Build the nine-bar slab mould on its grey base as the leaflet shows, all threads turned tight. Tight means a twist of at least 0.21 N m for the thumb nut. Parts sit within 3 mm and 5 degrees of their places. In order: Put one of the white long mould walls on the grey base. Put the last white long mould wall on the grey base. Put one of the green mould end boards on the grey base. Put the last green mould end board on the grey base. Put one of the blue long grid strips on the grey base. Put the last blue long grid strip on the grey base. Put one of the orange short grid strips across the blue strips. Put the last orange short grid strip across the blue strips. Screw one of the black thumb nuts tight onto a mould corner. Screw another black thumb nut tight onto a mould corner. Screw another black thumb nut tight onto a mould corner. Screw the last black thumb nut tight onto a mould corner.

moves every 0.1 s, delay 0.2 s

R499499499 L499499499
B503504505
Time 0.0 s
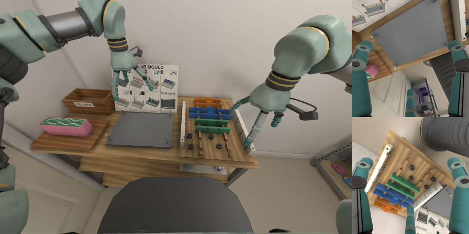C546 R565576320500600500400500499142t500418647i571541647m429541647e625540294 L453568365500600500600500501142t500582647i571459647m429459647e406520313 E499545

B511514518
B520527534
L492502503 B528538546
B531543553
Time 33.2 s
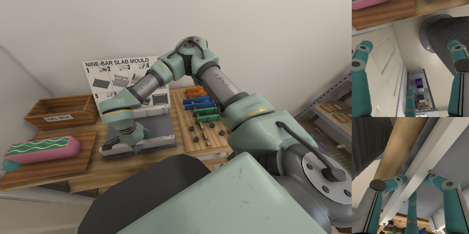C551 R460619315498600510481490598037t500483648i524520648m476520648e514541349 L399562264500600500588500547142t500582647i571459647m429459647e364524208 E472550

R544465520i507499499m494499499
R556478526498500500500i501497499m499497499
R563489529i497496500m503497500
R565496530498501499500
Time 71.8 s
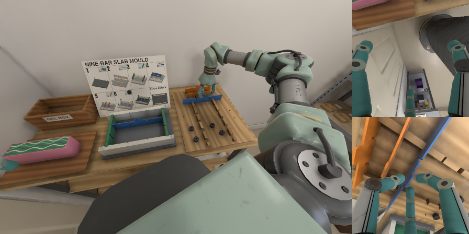C551 R544617395500600500517500402024t500479646i518510647m483509647e592550343 L399561264500600500588500547142t500582647i571459647m429459647e363524207 E472550

Rt500505500i495498500m505497500
Rt500506500i495497500m505497500
Rt500506500i495497500m505497500
Rt500505500i495497500m506497500
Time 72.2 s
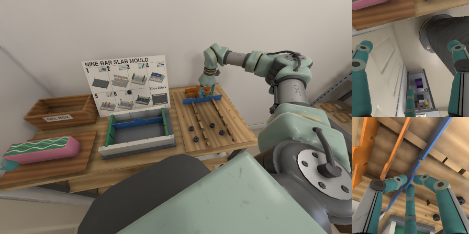C551 R544618395500600500517500402011t500485647i512507647m490506647e592551343 L399561264500600500588500547142t500582647i571459647m429459647e363524207 E472550

Rt500500499i495497500m501499499
Ri495496499
Rt500506497i496497497m506495496
Rt500512495i490494492m514492492
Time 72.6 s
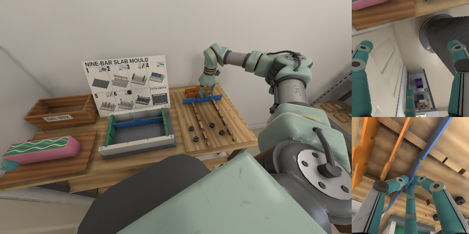C551 R544618395500600500517500402005t500487647i508505648m493505648e592551343 L399561264500600500588500547142t500582647i571459647m429459647e363524207 E472550

Rt500517492i484490488m520489488
R500495498t500516492i483489487m519488487
R500485498
R500471498i483490488
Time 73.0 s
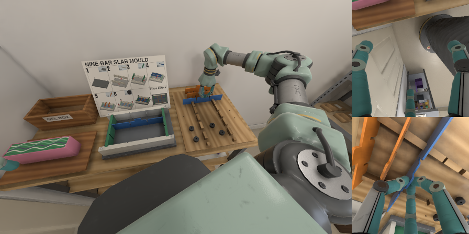C551 R544618395500600500517500402001t500490647i507504646m495504647e592551343 L399561264500600500588500547142t500582647i571459647m429459647e363524207 E472550

R498453497
R493440494
R480440484
R466449474501500499500
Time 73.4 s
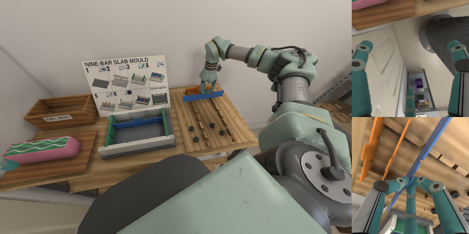C551 R543609394500600500517500402000t500490647i506504646m495504647e592547343 L399561264500600500588500547142t500582647i571459647m429459647e363523207 E472550

R454467465
R446482459
R442493456500499500500
R441497455
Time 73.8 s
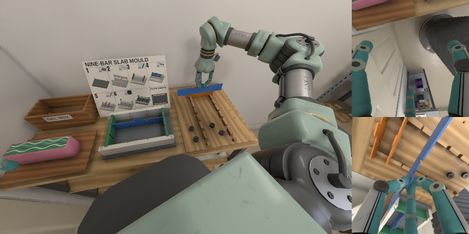C551 R532594387500600501517501402000t500490647i506504646m495504647e589540344 L399561264500600500588500547142t500582647i571459647m429459647e363524208 E472550

R441498455
R441499455500500501500m517487487
R441499454
R440499454501500501500
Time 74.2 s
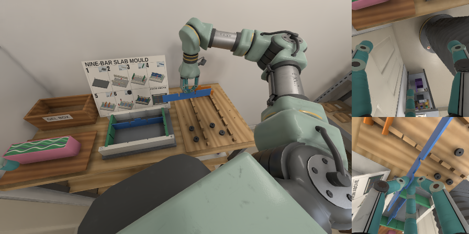C551 R513593373500600501518501402000t500490647i506504646m495504647e581539348 L399561264500600500588500547142t500582647i571459647m429459647e363523207 E472550

R440498455m518488487
R441498455
R441499455500499501500
R441499455
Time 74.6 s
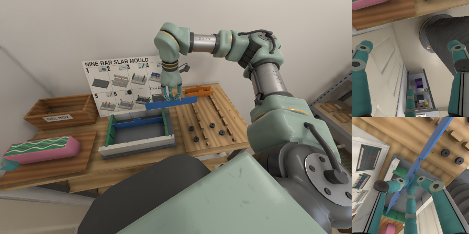C551 R493593358500600502518502402000t500490647i506504646m495504647e566539353 L399561264500600500588500547142t500582647i571459647m429459647e364523207 E472550

R441499455
R442500456
R444505457501500500500
R448512460
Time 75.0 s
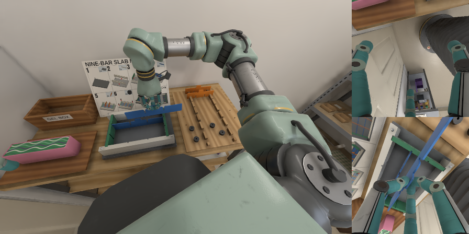C551 R473593344500600502519502402000t500490647i506504646m495504647e545539355 L399561264500600500588500547142t500582647i571459647m429459647e364523207 E472550

R462520470
R477524481500499501500
R491518491
hold
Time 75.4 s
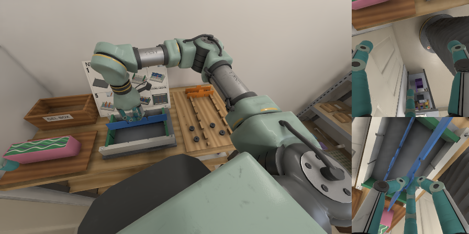C551 R457597332500600503519503402000t500490647i506504646m495504647e525541353 L399561264500600500588500547142t500582647i571459647m429459647e364523208 E472550

hold
R501500499
hold
hold
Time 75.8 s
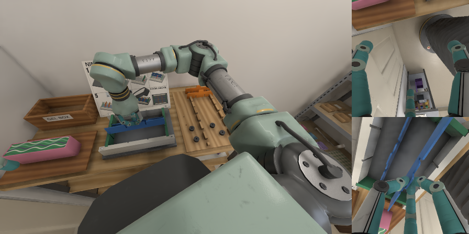C551 R456601331500600503520503402000t500490647i506504646m495504647e522545352 L400561264500600500588500547142t500582647i571459647m429459647e364523208 E472550

hold
hold
R503498501
hold
R503498500
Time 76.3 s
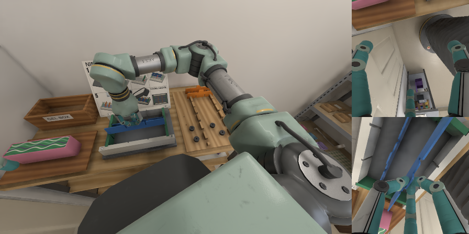C551 R455601331499600503520503402000t500490647i506504646m495504647e522545352 L400561264500600500588500547142t500582647i571459647m429459647e364523208 E472550

R502499500
hold
hold
R502501499500501501500
R502502499500501503500
